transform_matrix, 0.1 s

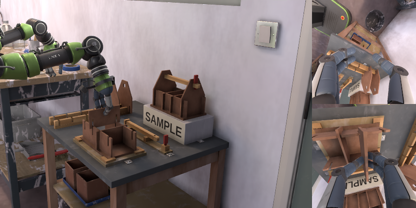R 392 -266 142, 16 19 -97, -3 98 19, 0, tips 0 -6 145, 12 10 147, -12 10 146. L 419 271 183, 9 -15 -98, 88 48 0, 40, tips 0 29 145, 12 -28 147, -12 -28 147. Base. Camera -183 -1322 553, 58 75 -30, 80 -60 3
right matrix: -0.987 -0.029 0.157 0.392 0.001 0.982 0.188 -0.266 -0.160 0.186 -0.970 0.142; gripper: 0.000; thumb: 0.000 -0.006 0.145; index: 0.012 0.010 0.147; middle: -0.012 0.010 0.146
left matrix: -0.471 0.878 0.085 0.419 0.865 0.479 -0.152 0.271 -0.175 0.002 -0.985 0.183; gripper: 0.040; thumb: 0.000 0.029 0.145; index: 0.012 -0.028 0.147; middle: -0.012 -0.028 0.147
base: 0.000 0.000 0.000

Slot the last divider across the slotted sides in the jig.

right matrix: -0.987 -0.029 0.158 0.391 0.001 0.982 0.188 -0.267 -0.160 0.186 -0.969 0.135; thumb: 0.000 0.020 0.128; index: 0.012 -0.015 0.133; middle: -0.012 -0.013 0.133
left matrix: -0.471 0.878 0.085 0.419 0.865 0.479 -0.153 0.271 -0.175 0.002 -0.985 0.183; middle: -0.012 -0.027 0.147
